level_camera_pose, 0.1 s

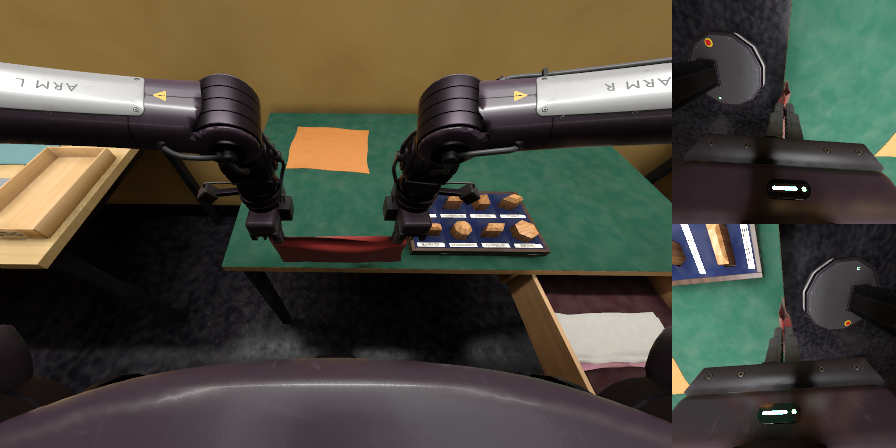R 135 433 273, 0 100 0, -1 0 -100, 3. L -124 434 274, 0 100 0, 0 0 100, 3. Base. Head 0 54. Camera 1389, 0 82 58, 100 0 0
R534608318500600500499500400003 L469609319500600500500500600003 B500500500 E500500

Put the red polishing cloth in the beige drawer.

R534608318500600500499500400004 L469609319500600500500500600005 B499488500 E499500
